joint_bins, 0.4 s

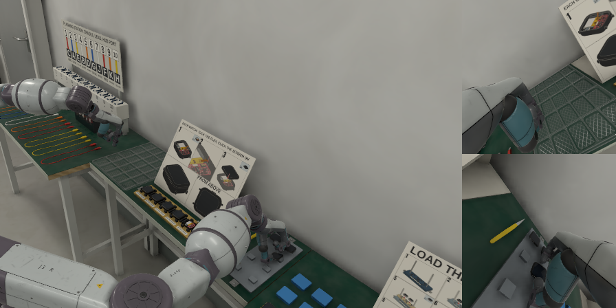R joints 111 48 -81 81 45 -59 23, 953 -386 15, 9 -39 -91, 98 21 0, 22, tips 24 29 133, 25 88 136, 8 54 93. L joints 96 82 -59 123 58 -71 56, 668 431 116, 0 0 -100, -98 -21 0, 0, tips 30 -54 100, 26 -60 154, 8 -54 93. Torso joints 290. Base. Camera 302 -979 868, 51 71 -49, 83 -55 8

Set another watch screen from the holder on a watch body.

127 127 128 127 127 129 128 47 128 128 128 128 128 128 128 128 128 128 128 128 127 128 128 128 0 128 128 128 128 128 128 128 128 128 128 128 128 128
